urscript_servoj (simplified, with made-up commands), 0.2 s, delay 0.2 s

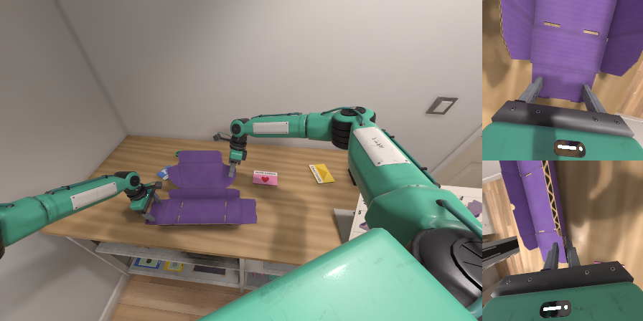R joints 80 37 -102 76 110 -69 -34, 634 -200 143, -19 33 -93, 88 -36 -31, 17. L joints 76 22 -114 61 106 -55 -80, 666 153 16, -8 -19 -98, -92 39 0, 80. Torso joints 805. Base. Head -23 45. Camera 122 -32 749, 66 -28 -70, -39 -92 0
right: servoj([1.4021, 0.6494, -1.7756, 1.3199, 1.9248, -1.2083, -0.5873])
right: rq_move(216)
left: servoj([1.3190, 0.3839, -1.9840, 1.0594, 1.8453, -0.9681, -1.3913])
left: rq_move(69)
set_torso([0.805])
set_base([0.000, 0.000, 0.0000])
set_head([-0.4000, 0.7810])

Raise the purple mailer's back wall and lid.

right: servoj([1.3816, 0.8552, -1.8258, 1.6129, 1.7098, -0.9705, -0.4752])
right: rq_move(57)
left: servoj([1.2804, 0.3653, -1.9820, 1.0129, 1.8510, -0.9457, -1.4056])
set_torso([0.803])
set_base([0.000, 0.000, 0.0002])
set_head([-0.3975, 0.7807])
